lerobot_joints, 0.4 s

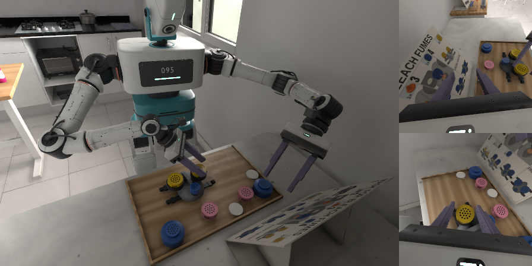R joints 55 32 -75 124 -130 59 18, 383 71 90, 24 65 -72, 94 -35 0, 66. L joints 75 53 -64 77 -69 69 -48, 606 225 210, 30 -65 -69, -91 -42 0, 66. Torso joints 292. Base. Camera 898 -150 673, -74 29 -60, 33 94 5
{"right_j1.pos": 54.8, "right_j2.pos": 32.2, "right_j3.pos": -74.8, "right_j4.pos": 124.0, "right_j5.pos": -129.8, "right_j6.pos": 59.1, "right_j7.pos": 17.5, "right_grip.pos": 51, "left_j1.pos": 75.1, "left_j2.pos": 53.2, "left_j3.pos": -63.8, "left_j4.pos": 76.9, "left_j5.pos": -69.1, "left_j6.pos": 68.8, "left_j7.pos": -47.7, "left_grip.pos": 52, "t1.pos": 291.6, "forward.pos": 0.0, "left.pos": 0.0, "turn_left.pos": 0.0}

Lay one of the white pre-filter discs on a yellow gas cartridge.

{"right_j1.pos": 58.7, "right_j2.pos": 15.9, "right_j3.pos": -76.5, "right_j4.pos": 106.5, "right_j5.pos": -123.7, "right_j6.pos": 56.8, "right_j7.pos": 7.8, "right_grip.pos": 51, "left_j1.pos": 75.1, "left_j2.pos": 53.2, "left_j3.pos": -63.8, "left_j4.pos": 76.9, "left_j5.pos": -69.0, "left_j6.pos": 68.8, "left_j7.pos": -47.7, "left_grip.pos": 52, "t1.pos": 291.6, "forward.pos": 0.1, "left.pos": 0.1, "turn_left.pos": 0.0}
